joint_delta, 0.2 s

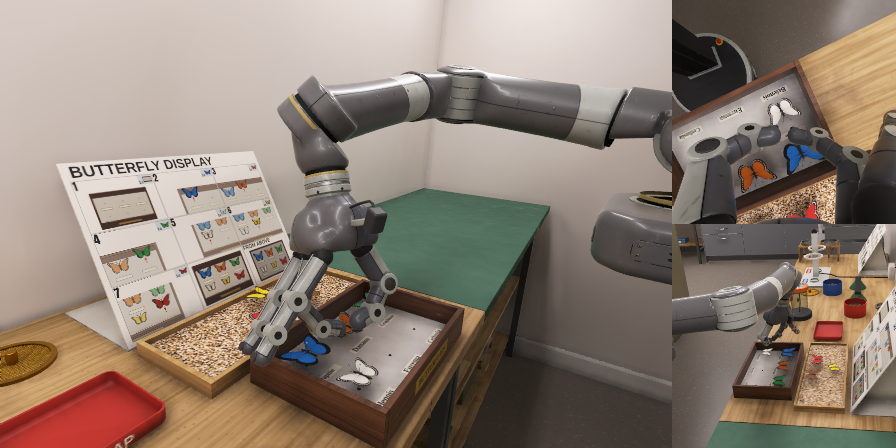R joints 3 81 82 96 144 -91 -132, 387 432 889, -31 9 -95, 39 92 -4, 8, tips 0 -16 157, 30 125 157, 0 15 160, -30 122 159. Torso joints 766. Base. Camera 132 819 1156, 57 -78 -26, -80 -60 5

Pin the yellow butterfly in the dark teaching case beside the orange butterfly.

R529463487537459576608501t500500500i500500500m500500500r500502498 B500500500
